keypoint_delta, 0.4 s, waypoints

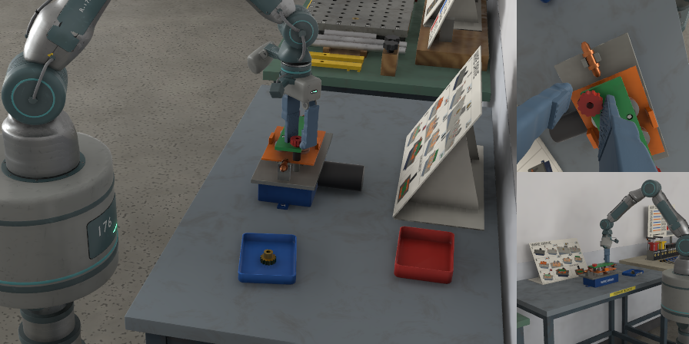R 90 796 1694, 0 100 -1, -61 1 79, 40. Base. Camera 941, 1 46 89, 100 -2 0

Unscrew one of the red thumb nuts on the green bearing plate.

R515500502445499491557499510 B500500500
